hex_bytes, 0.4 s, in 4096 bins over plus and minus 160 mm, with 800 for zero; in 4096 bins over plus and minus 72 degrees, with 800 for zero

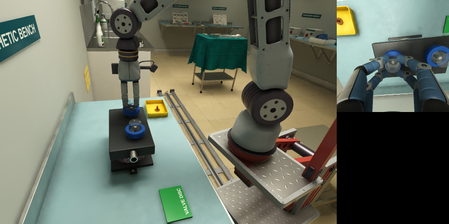R -114 309 581, 0 100 1, 19 1 -98, 13, tips 19 -14 146, 18 15 146, -18 14 146, -18 -14 146. Base. Camera 490, 3 51 86, 100 -6 0

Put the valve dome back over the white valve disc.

800801835800800800FF08008008008008008008008008008067F1809800800800
